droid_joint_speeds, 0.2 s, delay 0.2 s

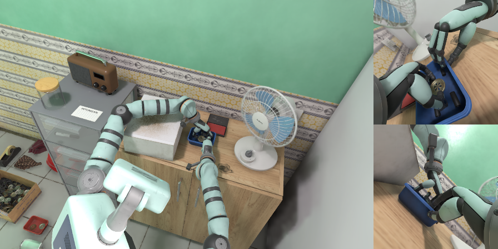R joints 115 17 -67 64 -159 24 -131, 700 265 43, 42 59 -70, 41 56 72, 6, tips 13 31 104, 18 49 105, 4 50 105. L joints 132 83 -101 74 -68 65 140, 712 317 20, -7 -10 -99, -83 56 0, 21, tips 14 -16 91, 14 -61 92, 5 -37 55. Torso joints 19. Camera 181 -351 953, 39 60 -70, 88 -47 8

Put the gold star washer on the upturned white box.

[0.00, 0.00, 0.00, 0.00, 0.00, 0.00, 0.00, 0.96, 0.000, 0.000, 0.000, 0.000, 0.000, 0.000, 0.000, 0.000, 0.000, 0.11, -0.02, 0.02, -0.10, -0.06, 0.19, -0.05, 0.92, 0.000, 0.000, 0.000, 0.000, 0.000, 0.000, 0.000, 0.000, 0.000, 0.000]
